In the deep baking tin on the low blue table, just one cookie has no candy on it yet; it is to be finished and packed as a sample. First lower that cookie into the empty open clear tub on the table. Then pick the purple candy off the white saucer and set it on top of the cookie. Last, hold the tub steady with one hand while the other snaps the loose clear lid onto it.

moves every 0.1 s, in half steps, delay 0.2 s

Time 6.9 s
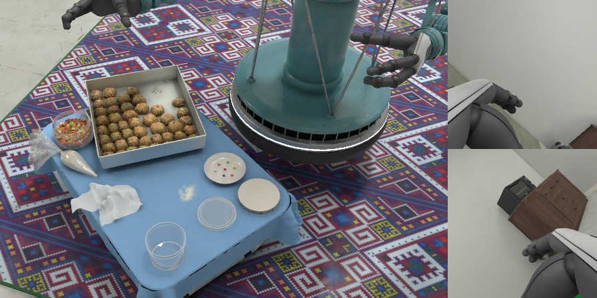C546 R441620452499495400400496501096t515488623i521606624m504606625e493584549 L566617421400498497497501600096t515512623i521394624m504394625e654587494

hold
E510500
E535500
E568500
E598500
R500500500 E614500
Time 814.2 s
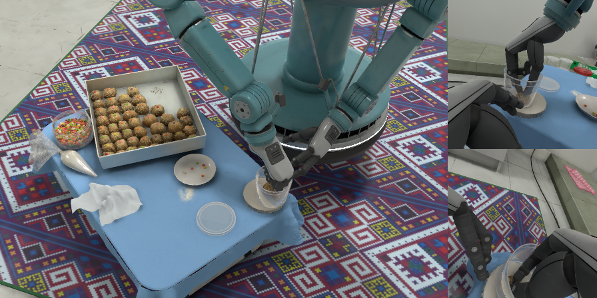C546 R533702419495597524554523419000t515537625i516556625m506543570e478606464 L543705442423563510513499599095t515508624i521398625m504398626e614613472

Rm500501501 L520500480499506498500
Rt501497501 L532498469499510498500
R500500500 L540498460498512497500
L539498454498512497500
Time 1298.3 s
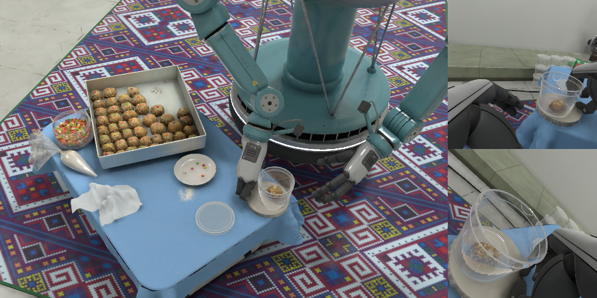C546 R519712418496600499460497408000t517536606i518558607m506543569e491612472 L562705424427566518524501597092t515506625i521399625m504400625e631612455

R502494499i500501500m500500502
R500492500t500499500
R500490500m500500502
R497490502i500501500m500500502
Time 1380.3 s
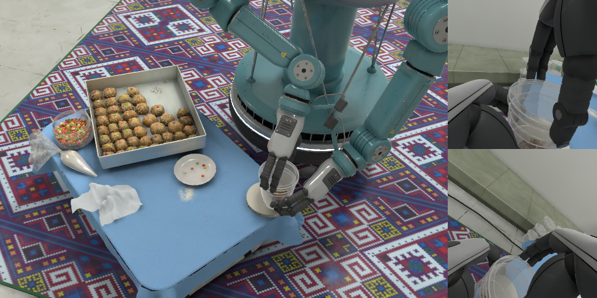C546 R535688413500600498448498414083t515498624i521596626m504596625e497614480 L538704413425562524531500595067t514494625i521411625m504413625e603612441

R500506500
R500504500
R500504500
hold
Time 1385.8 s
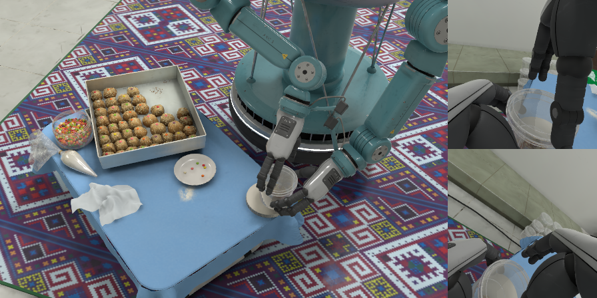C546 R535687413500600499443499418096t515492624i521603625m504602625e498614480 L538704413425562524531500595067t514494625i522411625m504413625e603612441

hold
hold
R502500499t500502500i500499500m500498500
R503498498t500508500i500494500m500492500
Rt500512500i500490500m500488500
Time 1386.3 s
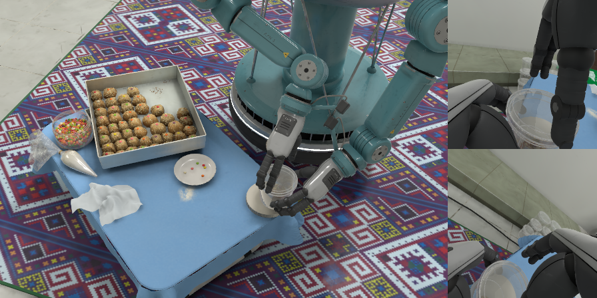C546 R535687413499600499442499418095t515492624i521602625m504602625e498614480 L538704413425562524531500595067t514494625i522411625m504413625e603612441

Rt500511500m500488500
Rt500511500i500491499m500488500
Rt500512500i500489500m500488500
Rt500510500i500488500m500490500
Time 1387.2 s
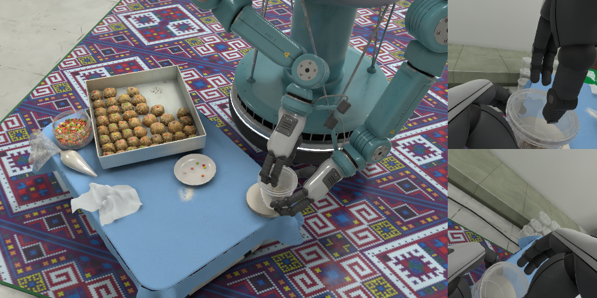C546 R535687413499600499442499418051t515513625i521580626m504579625e498614480 L538704413425562524531500595067t514494625i522411625m504413625e603612441

Rt500499500
hold
Rm500501500
Lt502490500
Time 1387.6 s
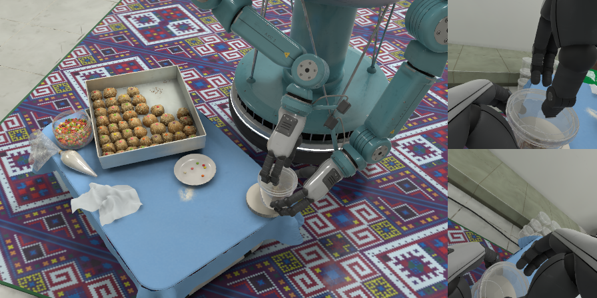C546 R535687413499600499442499418048t515515624i521578625m504577625e498614480 L538704413425562524531500595067t514494625i522411625m504413625e603612441

hold
hold
R497504500
R494510499
R496512501
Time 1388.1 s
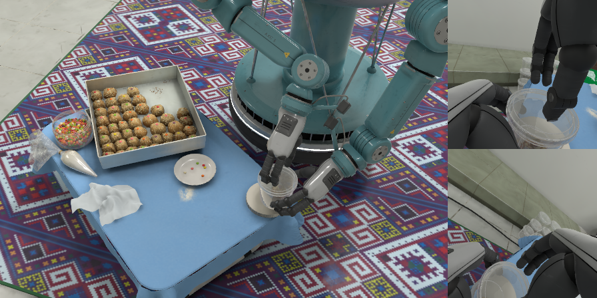C546 R535687413500600499442499418048t515515624i521578626m504578625e498614480 L538704413425562524531500595067t515494625i522411625m504413625e603612441

R500510500
R502508499
R500506500
R500504500
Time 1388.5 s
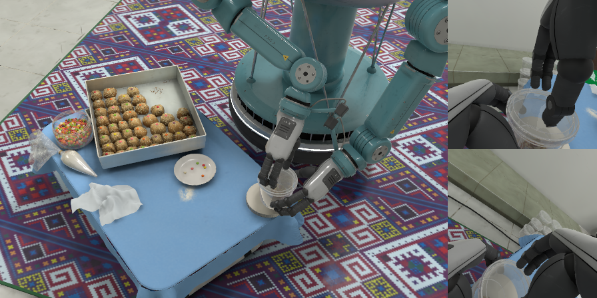C546 R535689413499600499442499418048t515515624i521578626m504578625e499614480 L538704413425562524531500595067t515494625i522411625m504413625e603612441

R500504500
R500504500
hold
R500504500
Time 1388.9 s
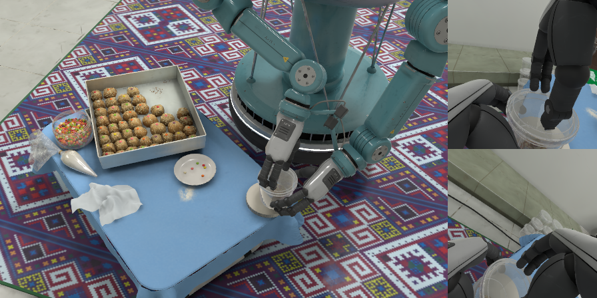C546 R535690413500600499442499418048t515515624i521578626m504578625e499614480 L538704413425562524531500595067t515494625i522411625m504413625e603612441

hold
R500506500
R498508501i501500500
R498510501
R500512503t501501500
R500514503
hold
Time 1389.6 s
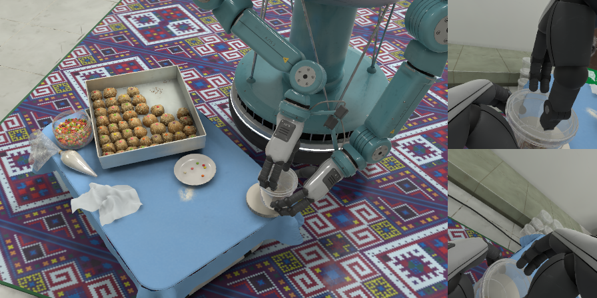C546 R535690413500600499442499418049t515514624i521578625m504578625e499613479 L538704413425562524531500595067t515494625i521411625m504413625e603612441

R498514504t501502500
Rm500501501
hold
hold
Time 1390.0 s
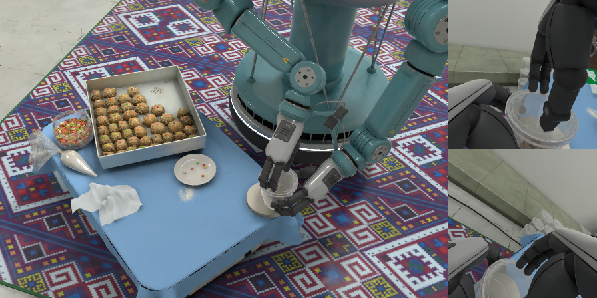C546 R535690413500600499442499418049t514514624i521578625m504578625e499613479 L538704413425562524531500595067t515494625i521411625m504413625e603612441

R498512504t502503501
R500510503m501501501
R500508503i500501500
R497506502
R497504502m500501500
R498502501t502502500i500499500
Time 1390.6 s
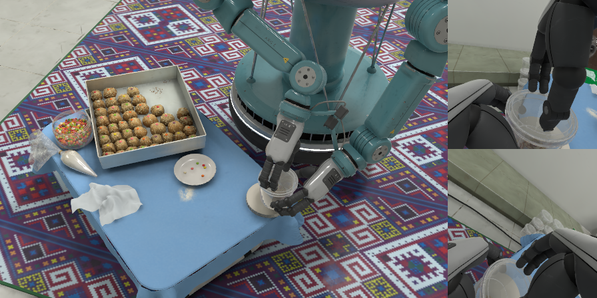C546 R535690413500600499442500418048t515515625i521579625m505578626e499614479 L538704413425562524531500595067t515494625i521411625m504413625e603612441

R498498501i500499500
R500496500t501502499
R501494502t500500499m500499500
R501490502t499499500 Lt500490499
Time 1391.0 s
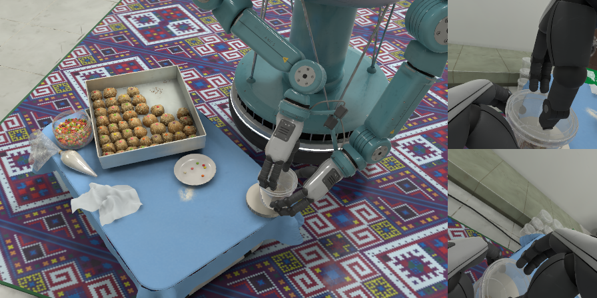C546 R534690413500600499442499418047t516517625i521578625m504579626e499614480 L537704413425562524531500595067t515494625i522411625m504413625e603612441

R500486500t499498500
R500486500
R500492500
hold
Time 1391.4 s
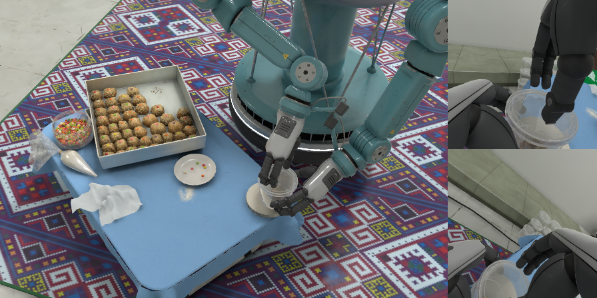C546 R535687413500600499442499418048t516516624i521578625m504578626e498614481 L537704413425562524531500595067t515494624i522411625m504413625e603612441

hold
R502498499t499497500i500503500m500502500
R504498499t499492500i500508500m500508500
Rt500487500i500513500m500513500
Rt500483500i500517500m500517500
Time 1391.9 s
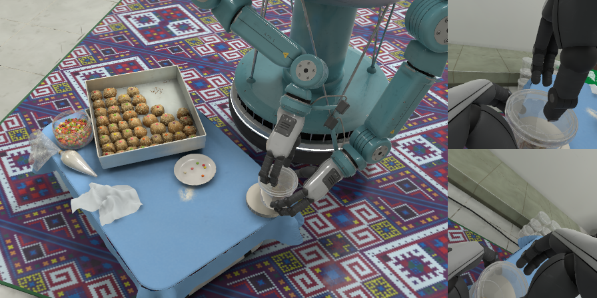C546 R535687413500600499442499418053t515513624i521581625m504581626e498614481 L538704413425562524531500595067t514494624i522411625m504413625e603612441

Rt500482499i500516500m500518499
Rt500486499m500514499
Ri500507499
hold
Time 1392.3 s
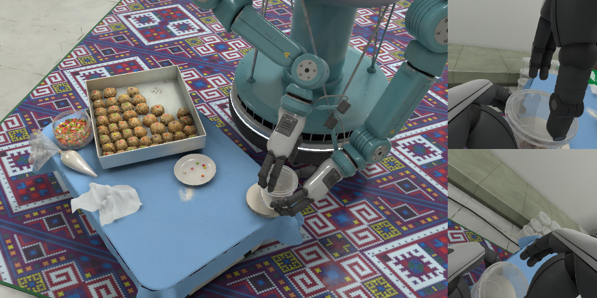C546 R535687413499600499442499418093t515493624i521601626m504601625e498614481 L538704413425562524531500595067t514494624i522411625m504413625e603612441

hold
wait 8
R500508500500498500500
R500514500 Lt502490500
R500518500498498501500
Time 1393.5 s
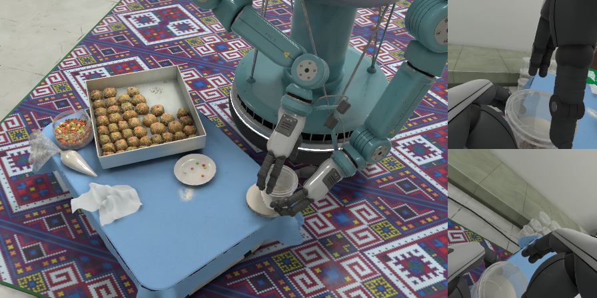C546 R535687413499600499443499418096t515490624i522604625m504604625e498614480 L538704413425562524531500595067t514494624i522411625m504413625e603612441

R500520500
R500522500
R500520500e502498489
R500514500
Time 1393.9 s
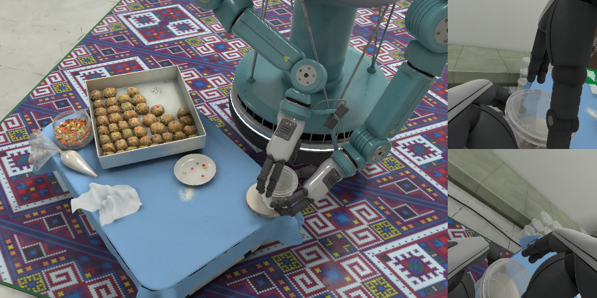C546 R535691413499600499444498417096t515490624i522604625m504604625e500614480 L538704413425562524531500595067t515494624i522411625m504413625e603612441

R500508500
R500504500
R500502500
hold
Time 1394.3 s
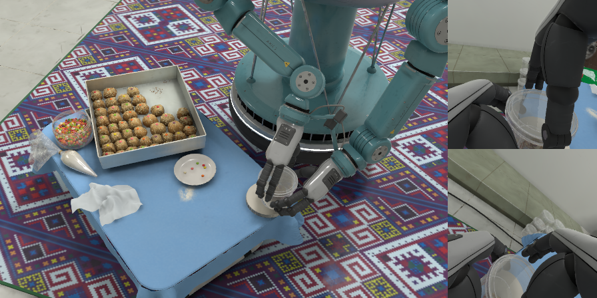C546 R535694413499600499444498418096t515490624i522604625m504604625e500613478 L538704413425562524531500595067t515494624i522411625m504413625e604612441

hold
Rt500508501i500493501m500493501
Rt500513501i500487501m500488501 Lt501491500i500508500
Rt500513500i500487500m500487500
Rt499500500i500490500m500489500 Lt500492500
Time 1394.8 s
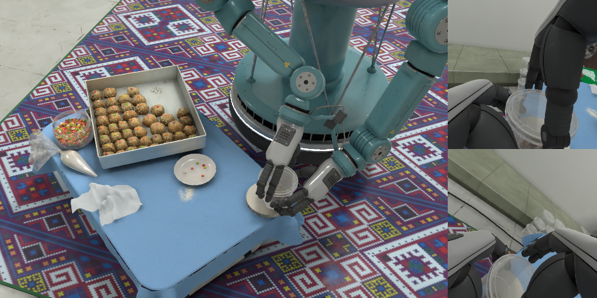C546 R535694413499600499444498417092t515493624i521600626m504601625e500613478 L538704413425562524531500595067t515494624i522411625m504413625e604612441

Rt500502501i499501500m500501500
R500500500t500507502i499499501m500501500
Rt501512502i499499501
hold
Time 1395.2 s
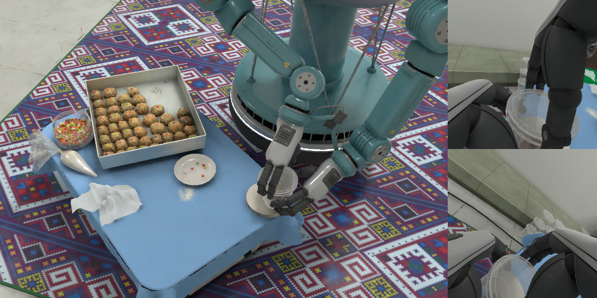C546 R535694413499600498444498418085t515495624i521594625m504594626e500613478 L538704413425562524531500595067t515494624i522411625m504414625e604612441

Rt500508501i500495501m500498500
hold
Rm500497500
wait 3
R500498500
hold
R500498500
R500496500
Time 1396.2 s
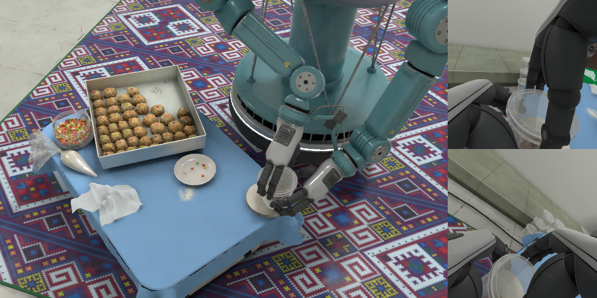C546 R535694413499600499444498418083t515498625i521596626m504596625e500613478 L537704413425562524531500595067t515494624i522411625m504414625e604612441

hold
hold
hold
hold
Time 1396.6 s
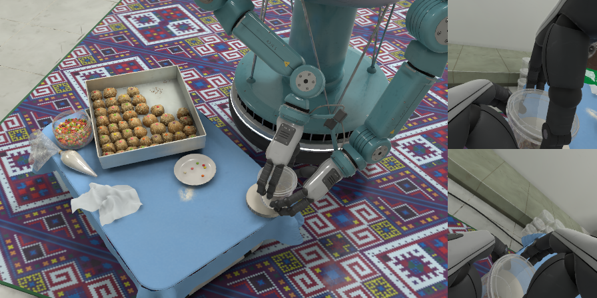C546 R535693413499600499444498418083t515498625i521596626m504596625e500613478 L537704413425562524531500595067t516494624i522411625m504414625e604612441

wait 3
R499500498
R499502498
R500502500
Li499507501
R500500500
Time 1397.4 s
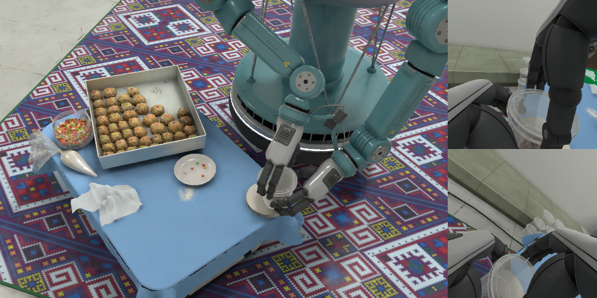C546 R535694413499600499444498417083t515498625i521595626m504596625e500613478 L538704413425562524531500595067t516494624i522411625m504414625e604612441

hold
hold
Lt499493501i499507500m501500500
Lt499494501i499506500m500499500
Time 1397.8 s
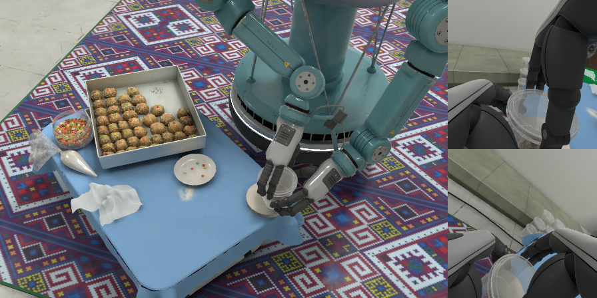C546 R535694413499600499443498418083t515498625i521596626m504596625e500613478 L538704413425562524531500595067t515494624i522411626m504413625e604612441

Lt499495500i499505500
Lt499496500m500499500
Lt500496500
Lt500497500i500504500
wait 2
Lt500498500i500502500
Lt500499500i499500500
